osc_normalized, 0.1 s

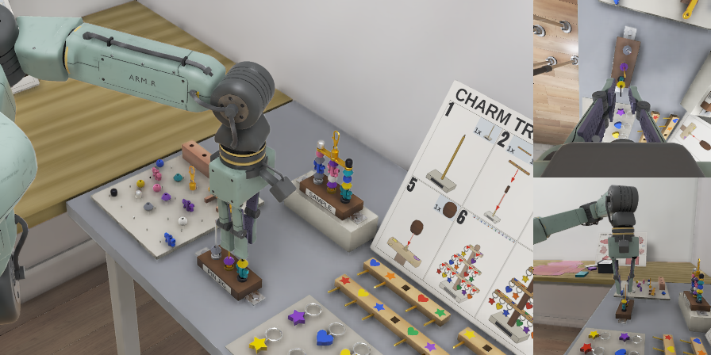R 608 -111 100, 0 0 -100, 100 -8 0, 21. Base. Camera -168 -657 935, 67 43 -61, 56 -83 2

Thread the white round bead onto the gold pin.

[0.030, 0.089, 0.046, 0.000, -0.004, 0.096, 0.65, 0.000, 0.000, 0.000]
